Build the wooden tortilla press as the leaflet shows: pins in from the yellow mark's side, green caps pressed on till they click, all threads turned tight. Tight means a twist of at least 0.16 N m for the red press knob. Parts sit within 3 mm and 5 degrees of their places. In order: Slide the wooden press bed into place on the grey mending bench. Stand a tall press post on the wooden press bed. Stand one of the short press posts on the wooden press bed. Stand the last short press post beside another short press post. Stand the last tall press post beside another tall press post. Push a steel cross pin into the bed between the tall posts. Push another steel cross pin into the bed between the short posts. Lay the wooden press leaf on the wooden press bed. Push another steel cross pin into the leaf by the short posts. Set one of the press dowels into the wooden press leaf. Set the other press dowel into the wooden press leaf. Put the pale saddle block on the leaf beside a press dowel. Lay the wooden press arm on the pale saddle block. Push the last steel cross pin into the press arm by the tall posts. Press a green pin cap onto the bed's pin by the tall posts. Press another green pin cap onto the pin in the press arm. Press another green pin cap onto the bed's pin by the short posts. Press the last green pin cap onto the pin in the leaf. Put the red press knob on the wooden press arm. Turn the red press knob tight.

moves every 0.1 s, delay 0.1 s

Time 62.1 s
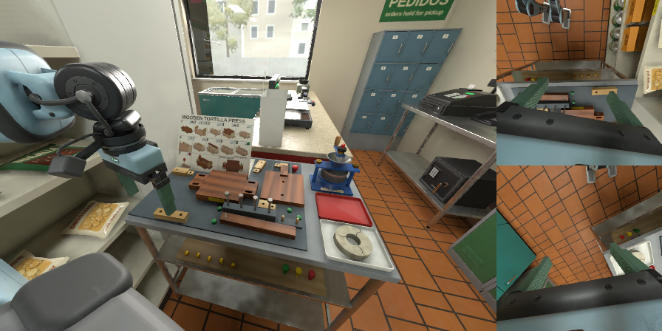C533 R618571260500600500411500545110e638528186 L453560315500600500411500545110e380510290 E527533

hold
B501497500
B503490500
B505482500
B506477500
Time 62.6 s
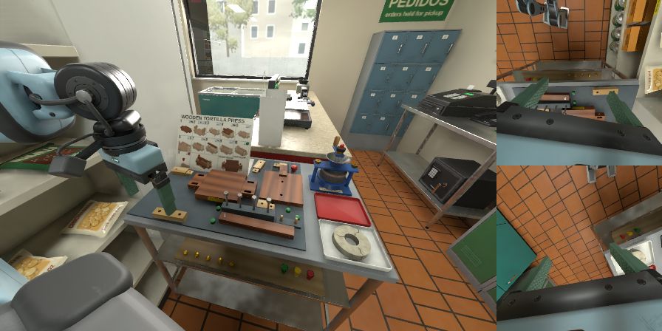C533 R618571260500600500411500546110e638528186 L453560315500600500411500545110e381510290 E527533

B506475500
B505479500
B504487500
B502495501
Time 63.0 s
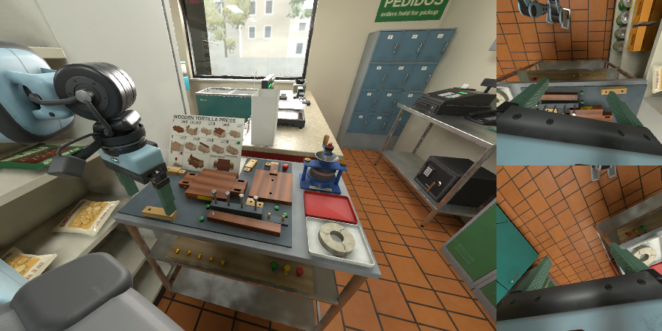C532 R618571260500600500411500545110e637528187 L453560316500600500411500545110e379510290 E527533

B501500505
B502501512
B503501520
B505500528
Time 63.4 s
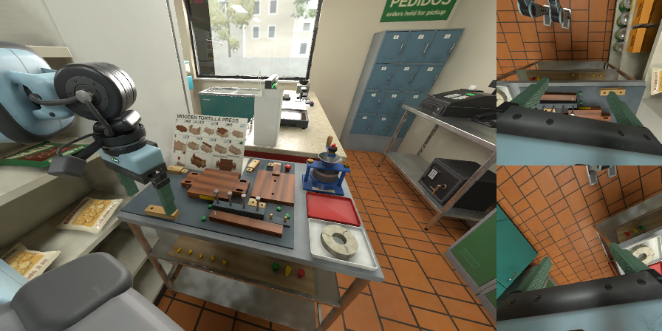C533 R618571260500600500411500546110e638528187 L453560316500600500411500545110e380510290 E527533

B506500536
B507500542
B509500548
B510500554
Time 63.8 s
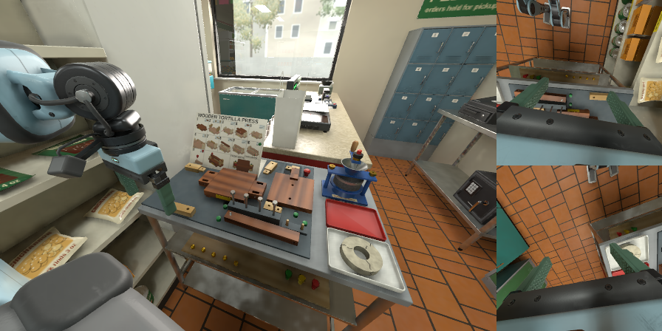C533 R618571260500600500411500545110e638528187 L453560316500600500411500545110e380510290 E527533

B511501561
B511501566
B512501569
B513501574
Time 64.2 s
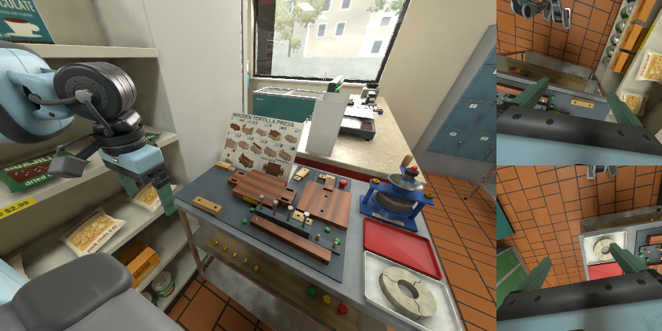C533 R618571260500600500411500545110e638528187 L453560315500600500411500545110e380510290 E527533

B513501576
B514501580
B514501580
B515501582
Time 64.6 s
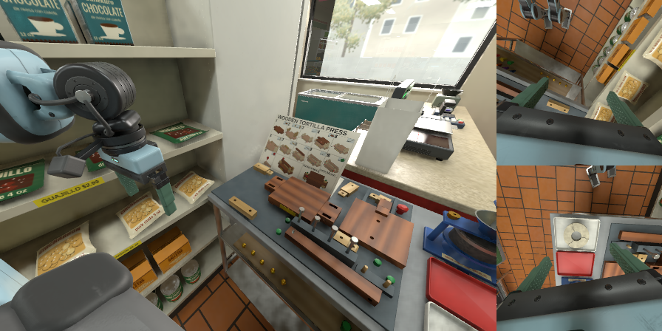C533 R618571260500600500411500546110e638528187 L453560315500600500411500545110e380510290 E527533

B515501582
B514501582
B514501581
B514501578
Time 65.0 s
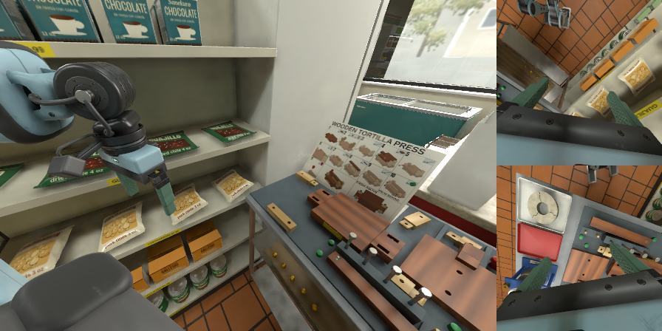C533 R618571260500600500411500545110e638528186 L453560315500600500411500545110e380510290 E527533

B513501576
B512501572
B512500568
B511500563
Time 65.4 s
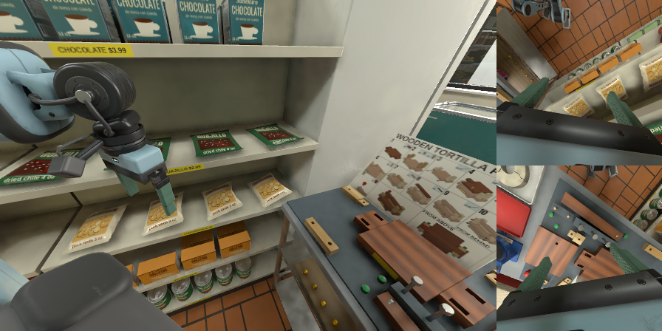C533 R618571260500600500411500546110e638528186 L453560315500600500411500545110e380510290 E527533

B510500559
B509501553
B508501547
B507500539
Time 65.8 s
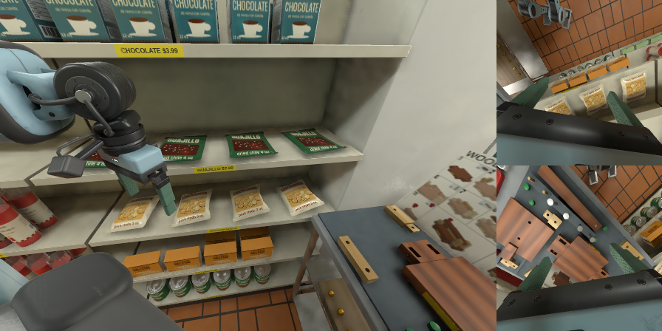C533 R618571260500600500411500546110e638528186 L453560315500600500411500545110e380510290 E527533

B506500532
B505500525
B503500518
B502500510
